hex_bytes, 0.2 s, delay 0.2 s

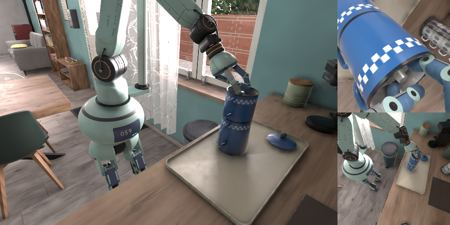R 237 244 590, 47 75 -47, 56 -66 -50, 42, tips 0 34 130, 23 14 146, -23 13 147. Base. Camera 463, 0 47 88, 100 -1 0

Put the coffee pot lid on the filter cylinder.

81788F716800800800B3F800800800800800800800800800800800800
